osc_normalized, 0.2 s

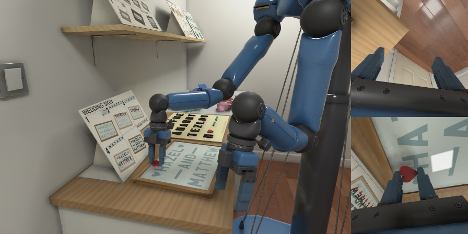R 588 125 46, 6 18 -98, -94 34 1, 31. L 374 435 108, 17 12 -98, -30 95 7, 94. Base. Camera 501 944 463, 1 -96 -28, -100 -1 -2

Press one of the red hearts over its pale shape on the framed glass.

[0.000, 0.174, -0.021, 0.000, 0.000, 0.000, 0.56, 0.000, 0.000, 0.000, 0.000, 0.000, 0.000, -1.00, 0.000, 0.000, 0.000]
